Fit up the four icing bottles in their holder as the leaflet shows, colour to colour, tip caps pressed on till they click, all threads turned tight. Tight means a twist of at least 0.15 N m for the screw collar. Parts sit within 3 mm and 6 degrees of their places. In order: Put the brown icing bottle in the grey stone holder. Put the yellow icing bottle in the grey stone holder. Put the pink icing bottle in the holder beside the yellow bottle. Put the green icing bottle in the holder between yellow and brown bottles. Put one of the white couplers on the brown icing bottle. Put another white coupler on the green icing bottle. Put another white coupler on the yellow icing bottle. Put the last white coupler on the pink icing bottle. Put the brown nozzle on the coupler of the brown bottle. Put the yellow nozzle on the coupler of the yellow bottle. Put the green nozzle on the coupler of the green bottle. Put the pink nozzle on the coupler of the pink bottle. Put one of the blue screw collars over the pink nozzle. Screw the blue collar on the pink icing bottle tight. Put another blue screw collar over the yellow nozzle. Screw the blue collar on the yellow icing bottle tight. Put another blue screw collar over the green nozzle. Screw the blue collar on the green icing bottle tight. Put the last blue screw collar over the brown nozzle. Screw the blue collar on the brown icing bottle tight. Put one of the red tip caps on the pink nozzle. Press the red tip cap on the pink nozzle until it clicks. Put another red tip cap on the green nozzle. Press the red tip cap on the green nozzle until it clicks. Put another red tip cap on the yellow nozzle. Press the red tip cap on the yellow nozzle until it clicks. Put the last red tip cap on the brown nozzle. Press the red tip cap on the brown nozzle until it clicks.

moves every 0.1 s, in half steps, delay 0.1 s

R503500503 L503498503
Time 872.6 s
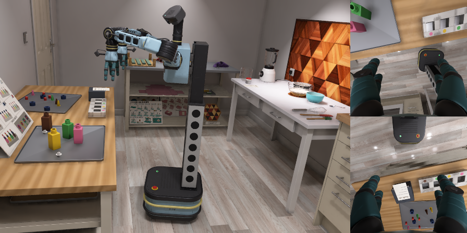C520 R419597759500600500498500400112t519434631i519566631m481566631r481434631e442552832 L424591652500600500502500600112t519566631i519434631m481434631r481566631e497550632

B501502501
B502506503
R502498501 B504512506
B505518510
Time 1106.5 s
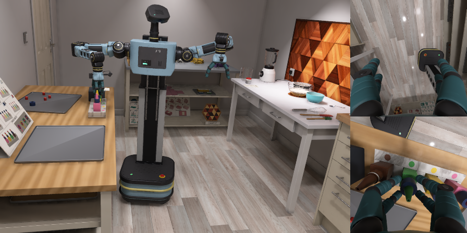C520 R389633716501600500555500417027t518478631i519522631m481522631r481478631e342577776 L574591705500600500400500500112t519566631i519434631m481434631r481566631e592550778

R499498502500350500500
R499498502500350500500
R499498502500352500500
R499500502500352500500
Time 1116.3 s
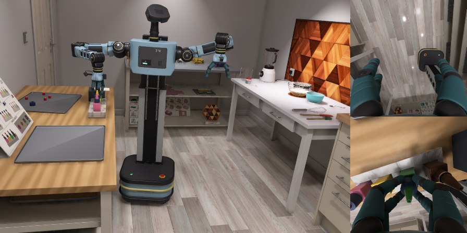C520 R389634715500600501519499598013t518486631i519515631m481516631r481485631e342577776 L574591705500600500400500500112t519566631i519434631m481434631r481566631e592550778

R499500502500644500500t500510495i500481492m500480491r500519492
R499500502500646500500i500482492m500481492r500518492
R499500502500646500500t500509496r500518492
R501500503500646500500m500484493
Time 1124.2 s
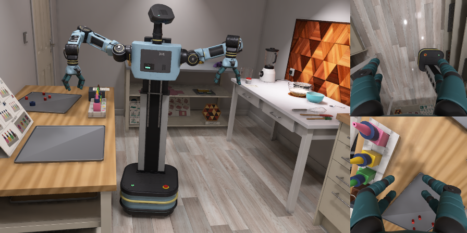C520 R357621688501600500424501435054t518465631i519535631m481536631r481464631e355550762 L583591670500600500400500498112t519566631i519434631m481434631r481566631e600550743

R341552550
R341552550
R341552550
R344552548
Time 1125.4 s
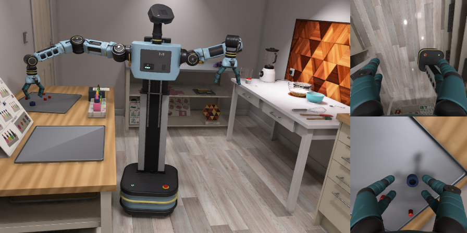C520 R289644709501600500424500435054t518465631i519535631m481536631r481464631e350566751 L583591670500600500400500498112t519566631i519434631m481434631r481566631e600550743

R489520503
hold
hold
R502500501
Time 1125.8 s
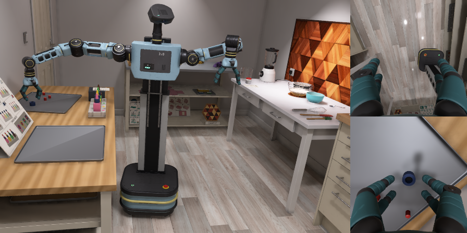C520 R286648709500600500424500435054t518465631i519535631m481536631r481464631e349570747 L583591670500600500400500498112t519566631i519434631m481434631r481566631e600550743

R502500501
hold
R503508499t500512500i500488500m500488500r500512500
R503522497
R505536497t500512500i500488500m500488500r500512500
R504540499t500512500i500487500m500488500r500512500
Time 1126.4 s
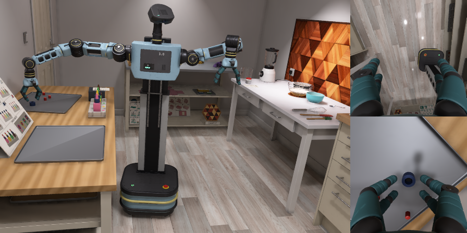C520 R286649709500600500424500435039t518473631i519528631m481529631r481471631e349571746 L583591670500600500400500498112t519566631i519434631m481434631r481566631e600550743

R503534499t500512500i500488500m500488500r500512500
R502524501t500505500i500495500m500491500r500508500
R502514501t500504499i500494498m500494499r500506499
Rt500507497i500489495m500490496r500510496
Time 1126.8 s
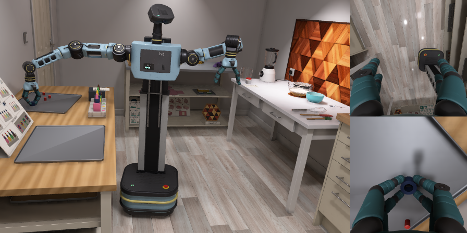C520 R287655708500600500424500435014t518485631i519516631m481516631r481484631e349573744 L583591670500600500400500498112t519566631i519434631m481434631r481566631e600550743

R501502503i500489496
hold
hold
hold
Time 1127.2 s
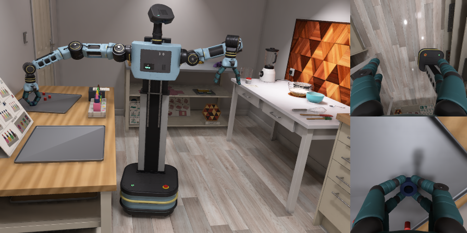C520 R287656708500600500424500435008t519488630i519512630m481513630r481487630e349574744 L583591670500600500400500498112t519566631i519434631m481434631r481566631e600550743

R501484503
R501460503
R499438502
R502428501
R502438501i500491497m500493498r500508498
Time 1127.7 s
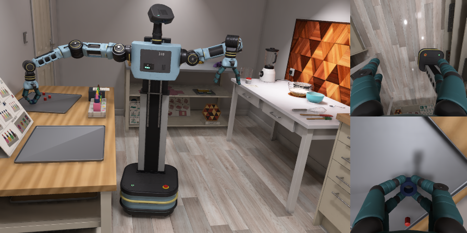C520 R287652709500600500424500435008t519488630i519512630m481513630r481487630e349571746 L583591670500600500400500498112t519566631i519434631m481434631r481566631e600550743

R501460503t500506498i500490496m500491497r500509497
Ri500489495m500490496r500511496
Rt500504499i500492498m500493498r500507498
R501498503m500494498
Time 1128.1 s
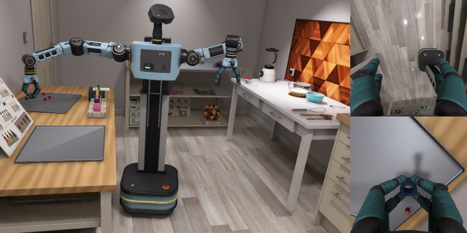C520 R287644709500600500424500435007t519488630i519512630m481512630r481487630e349568748 L583591670500600500400500498112t519566631i519434631m481434631r481566631e600550743

hold
Rt499505499i500492497m500493498r500508497
hold
B493504495
